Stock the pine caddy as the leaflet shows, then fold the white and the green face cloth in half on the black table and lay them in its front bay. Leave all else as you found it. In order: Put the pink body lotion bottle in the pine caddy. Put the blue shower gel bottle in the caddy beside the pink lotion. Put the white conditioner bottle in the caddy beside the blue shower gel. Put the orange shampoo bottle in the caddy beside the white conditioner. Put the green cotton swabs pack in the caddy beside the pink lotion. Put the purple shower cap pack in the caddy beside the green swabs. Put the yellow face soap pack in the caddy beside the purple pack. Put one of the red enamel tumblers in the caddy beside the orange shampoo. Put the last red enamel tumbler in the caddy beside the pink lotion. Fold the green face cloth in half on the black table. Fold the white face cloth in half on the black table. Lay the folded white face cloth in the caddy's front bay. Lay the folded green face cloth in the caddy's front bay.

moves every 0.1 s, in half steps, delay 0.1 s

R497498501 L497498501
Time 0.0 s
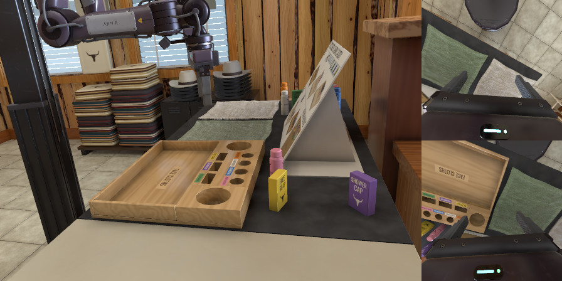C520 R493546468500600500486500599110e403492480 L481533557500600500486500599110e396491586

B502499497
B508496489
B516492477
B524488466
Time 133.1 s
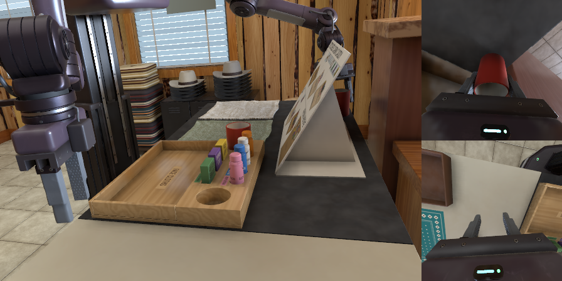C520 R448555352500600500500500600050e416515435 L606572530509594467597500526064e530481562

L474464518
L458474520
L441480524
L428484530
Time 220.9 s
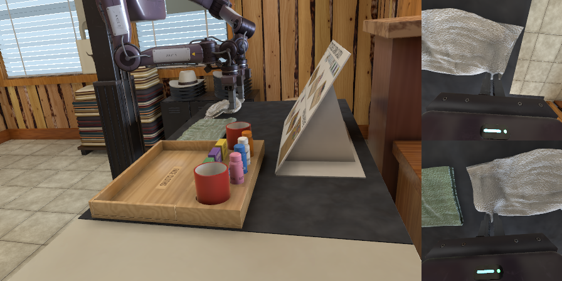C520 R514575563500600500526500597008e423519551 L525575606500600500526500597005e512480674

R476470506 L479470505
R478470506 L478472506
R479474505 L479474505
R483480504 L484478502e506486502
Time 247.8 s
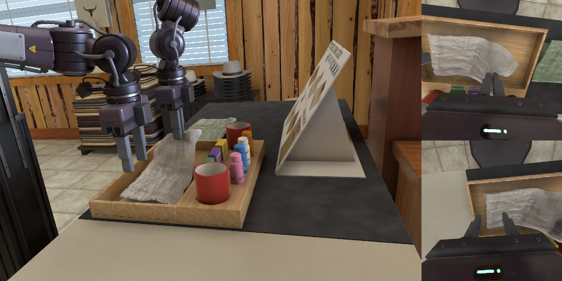C520 R457562404500600500526500597047e369489394 L476561441500600500525500597006e467458506

L496490494
hold
hold
L497498501
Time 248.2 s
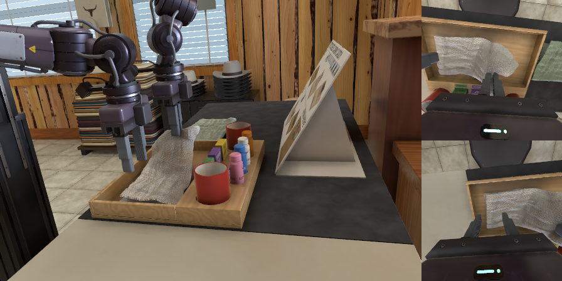C520 R458562404500600500526500597047e369489394 L475559439500600500525500597006e468457505

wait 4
Le482522508
Le468540515
Le464542514
Le462540509
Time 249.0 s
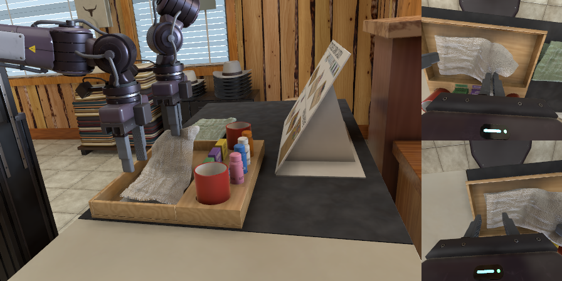C520 R457562404500600500526500597047e369489394 L475559439500600500525500597006e462463508

Le461540506
Le460538504
Le459536501
Le458534496
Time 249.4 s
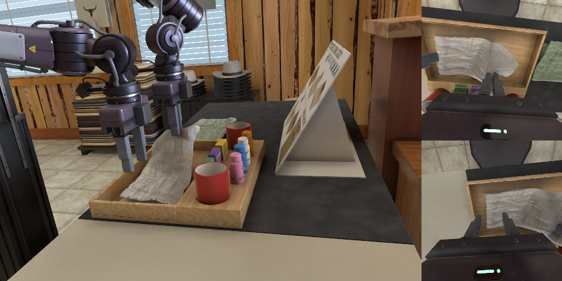C520 R457562404500600500526500597047e369489394 L475559439500600500525500597006e456470509

Le457534496
L498498499e454532492
Le454530491
Le454526491
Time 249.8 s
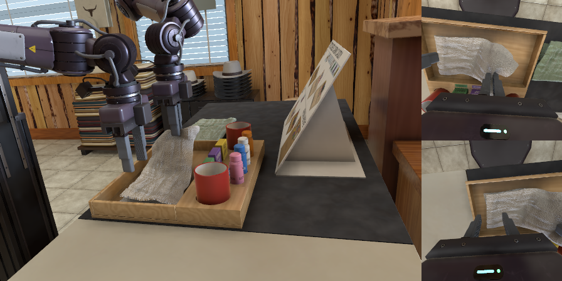C520 R458562404500600500526500597047e369489394 L475559439500600500525500597006e446478508

L500500500498502499500e439534485
Le420542479
R497498497 L493502506504500500500e458520486
R497498492 L499496502508500497500
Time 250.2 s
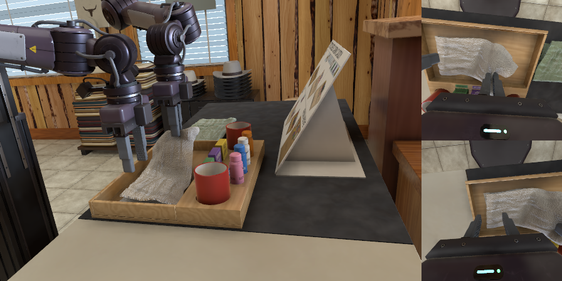C520 R458562404500600500526500597047e369489394 L476559439500600500526500597006e435483505

R494498487 L496500500510498497500
R494496483 L500500500512500496500
R494496478 L499502502515500495500
R491496475 L499500502515500495500
